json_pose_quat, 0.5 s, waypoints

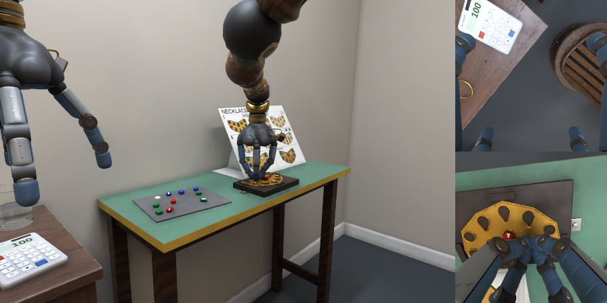R 692 -452 47, 1 -1 -100, 72 70 0, 2, tips 0 -10 180, 11 1 181, 0 12 180, -11 1 181. L 467 221 223, 0 0 -100, 0 -100 0, 195, tips 0 110 179, 110 0 179, 0 -110 179, -110 0 179. Camera -3 240 323, 76 -62 -20, -63 -78 0
{"right": {"position": [0.692, -0.452, 0.047], "rotation": [0.004, 0.390, 0.921, -0.004], "gripper": 0.002, "thumb": [0.000, -0.010, 0.180], "index": [0.011, 0.001, 0.181], "middle": [0.000, 0.012, 0.180], "ring": [-0.011, 0.001, 0.181]}, "left": {"position": [0.467, 0.221, 0.223], "rotation": [0.001, 1.000, 0.000, 0.000], "gripper": 0.195, "thumb": [0.000, 0.110, 0.179], "index": [0.110, 0.000, 0.179], "middle": [0.000, -0.110, 0.179], "ring": [-0.110, 0.000, 0.179]}}

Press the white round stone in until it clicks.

{"right": {"position": [0.696, -0.441, 0.063], "rotation": [0.003, 0.390, 0.921, -0.001], "gripper": 0.010, "thumb": [0.000, -0.015, 0.179], "index": [0.016, 0.001, 0.180], "middle": [0.000, 0.018, 0.180], "ring": [-0.017, 0.001, 0.180]}, "left": {"position": [0.470, 0.220, 0.223], "rotation": [0.000, 1.000, 0.000, -0.002]}}
